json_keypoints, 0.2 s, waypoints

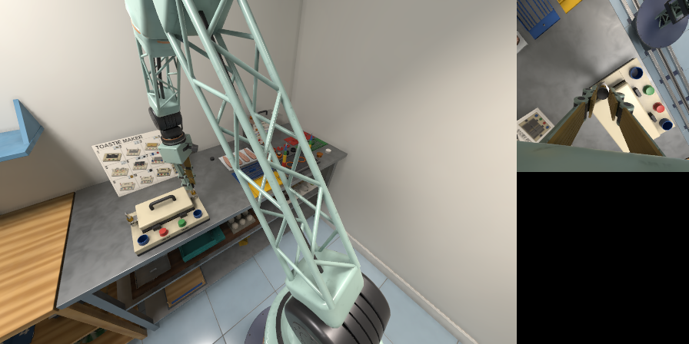R 744 84 155, 0 0 -100, -74 68 0, 29. Base. Camera 49 161 743, 63 -44 -64, -57 -82 0
{"arm": {"points": [744.2, 84.7, 275.0, 761.9, 67.7, 155.1, 726.1, 100.6, 155.0]}, "base": [0.0, 0.0, 0.000]}

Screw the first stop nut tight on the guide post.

{"arm": {"points": [743.8, 84.3, 275.0, 753.6, 65.3, 155.0, 733.7, 103.4, 155.0]}}
